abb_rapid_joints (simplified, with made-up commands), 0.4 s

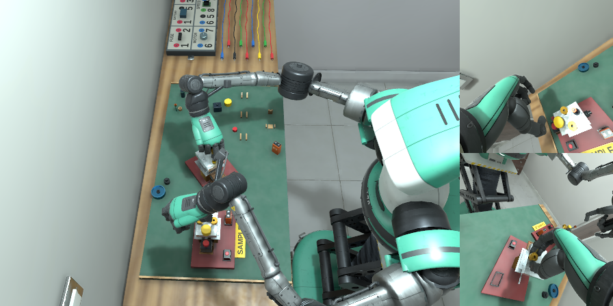R joints 93 35 -66 61 114 -105 -85, 554 -182 146, 1 1 -100, -47 88 0, 16, tips 13 31 123, 24 62 125, 5 62 125, -10 43 56, -22 42 51. L joints 95 28 -62 89 55 -94 51, 606 80 213, 0 0 -100, -100 0 0, 38, tips 15 -10 114, 15 -83 115, 6 -43 74, -10 -41 66, -22 -39 60. Torso joints 217. Base. Camera 488 522 1157, 2 -57 -82, -100 -2 0
T_ROB_R: MoveAbsJ [93.4,34.8,-66.0,60.7,113.9,-104.9,-84.6], v10, fine, tool0;
T_ROB_R: g_MoveTo 16.5;
T_ROB_R: Set_thumb [13.1,30.5,123.3];
T_ROB_R: Set_index [23.8,61.9,125.1];
T_ROB_R: Set_middle [5.1,62.0,124.5];
T_ROB_R: Set_ring [-10.1,43.0,55.9];
T_ROB_R: Set_little [-22.0,41.9,50.7];
T_ROB_L: MoveAbsJ [95.2,28.1,-62.4,89.4,54.5,-94.1,51.3], v10, fine, tool0;
T_ROB_L: g_MoveTo 37.8;
T_ROB_L: Set_thumb [15.3,-10.3,114.1];
T_ROB_L: Set_index [15.1,-82.9,114.9];
T_ROB_L: Set_middle [6.3,-43.4,74.2];
T_ROB_L: Set_ring [-9.8,-40.7,66.3];
T_ROB_L: Set_little [-21.5,-38.8,59.7];
Set_torso [216.9];
Set_base [0.0,0.0,0.0];

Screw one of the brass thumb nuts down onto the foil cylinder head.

T_ROB_R: MoveAbsJ [95.1,31.9,-67.7,56.5,113.9,-109.1,-91.2], v50, fine, tool0;
T_ROB_R: g_MoveTo 15.3;
T_ROB_R: Set_thumb [13.0,31.5,123.0];
T_ROB_R: Set_index [23.6,62.1,124.9];
T_ROB_R: Set_middle [5.1,61.9,124.4];
T_ROB_R: Set_ring [-10.2,43.2,55.8];
T_ROB_R: Set_little [-21.6,41.9,50.6];
T_ROB_L: MoveAbsJ [95.1,28.2,-62.4,89.4,54.6,-94.1,51.3], v10, fine, tool0;
T_ROB_L: g_MoveTo 37.9;
T_ROB_L: Set_index [15.1,-82.5,115.0];
T_ROB_L: Set_middle [6.3,-43.6,73.6];
T_ROB_L: Set_ring [-9.8,-40.8,66.3];
T_ROB_L: Set_little [-21.3,-38.8,59.7];
Set_base [0.1,0.1,0.0];
